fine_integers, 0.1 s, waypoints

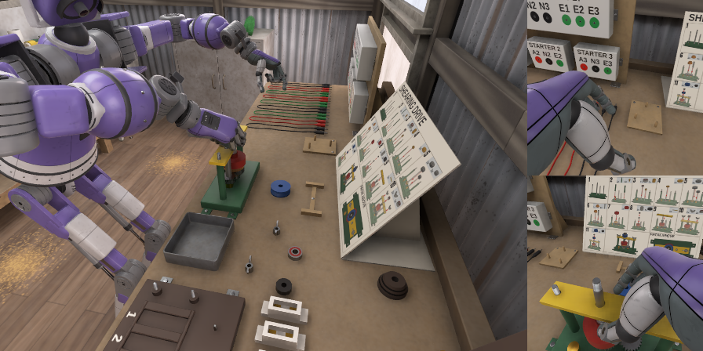R 474 -17 148, 1 55 -83, 100 -2 0, 30, tips 15 15 124, 15 78 125, 6 43 72, -10 40 65. L 531 330 177, 27 -51 -82, -88 -47 0, 43, tips 15 -7 124, 15 -86 125, 7 -44 74, -10 -40 66. Base. Camera 694 -679 529, -16 80 -58, 98 19 0
47416,-1665,14830,-19097,-18663,-5754,3015,1511,1518,12438,1502,7750,12530,627,4315,7236,-999,4040,6458,53061,32968,17734,23405,-14092,7332,4287,1531,-699,12420,1535,-8613,12505,659,-4360,7388,-984,-4021,6578,0,0,0

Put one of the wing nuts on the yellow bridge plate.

47410,-1664,14821,-19097,-18661,-5750,2940,1510,1615,12438,1568,7751,12529,627,4342,7365,-999,4047,6488,53112,32968,17841,23337,-14235,7320,4299,1538,-682,12412,1538,-8631,12505,660,-4368,7389,-982,-4000,6507,11,24,-2
